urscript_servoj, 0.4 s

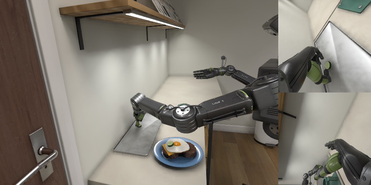R joints 14 51 5 108 -76 43 -112, 510 -258 253, 21 97 15, 94 -15 -29, 96, tips 15 -12 123, 21 106 124, 4 106 125, -13 107 122, -28 104 102. L joints 66 42 -60 60 -88 59 115, 644 296 20, 27 12 -96, -41 91 0, 23, tips 17 -20 106, 17 -74 108, 6 -43 74, -10 -40 66, -22 -40 60. Torso joints 321. Base. Camera -31 987 518, 66 -69 -30, -74 -67 -7
servoj([0.2374, 0.8895, 0.0919, 1.8874, -1.3215, 0.7511, -1.9531]) # right
rq_move(0) # right
set_thumb([0.015, -0.012, 0.123]) # right
set_index([0.021, 0.106, 0.124]) # right
set_middle([0.004, 0.106, 0.125]) # right
set_ring([-0.013, 0.107, 0.122]) # right
set_little([-0.028, 0.104, 0.102]) # right
servoj([1.1557, 0.7377, -1.0515, 1.0414, -1.5333, 1.0211, 2.0022]) # left
rq_move(193) # left
set_thumb([0.017, -0.020, 0.106]) # left
set_index([0.017, -0.074, 0.108]) # left
set_middle([0.006, -0.043, 0.074]) # left
set_ring([-0.010, -0.040, 0.066]) # left
set_little([-0.022, -0.040, 0.060]) # left
set_torso([0.321])
set_base([0.000, 0.000, 0.0000])

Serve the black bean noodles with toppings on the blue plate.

servoj([1.1493, 0.7177, -1.0498, 0.9969, -1.5284, 1.0117, 1.9724]) # left
rq_move(195) # left
set_thumb([0.017, -0.021, 0.106]) # left
set_little([-0.021, -0.040, 0.060]) # left
